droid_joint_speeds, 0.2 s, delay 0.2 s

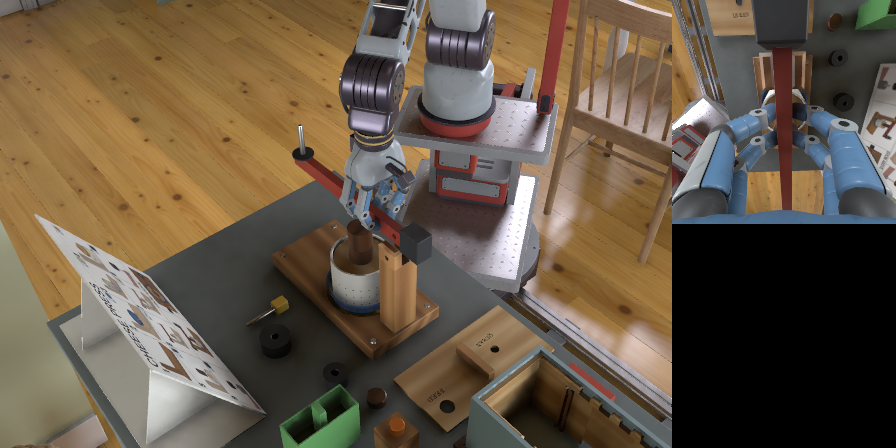R joints 4 22 99 0 58 31, 823 -37 249, 1 0 -100, 82 -57 1, 9, tips 18 -12 145, 18 13 145, -18 13 145, -18 -12 145. Torso joints 404. Base. Camera 1705 223 1087, -69 -26 -68, -30 95 -5

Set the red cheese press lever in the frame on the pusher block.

[0.00, 0.08, 0.10, 0.00, -0.18, 0.00, 1.00, 0.000, 0.000, 0.000, 0.000, 0.000, 0.000, 0.000, 0.000, 0.000, 0.000, 0.000, 0.000, 0.000, 0.000, 0.000, 0.00]
